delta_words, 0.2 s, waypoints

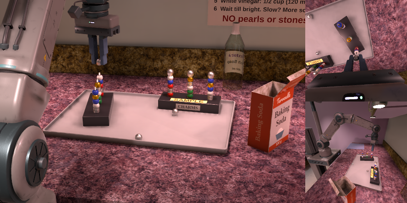R -150 354 1147, 0 100 -1, -91 1 41, 16. Base. Camera 494, 0 39 92, 100 1 0

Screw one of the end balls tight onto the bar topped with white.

R left 2 down 20 tipaway 0 close 6 B501500499
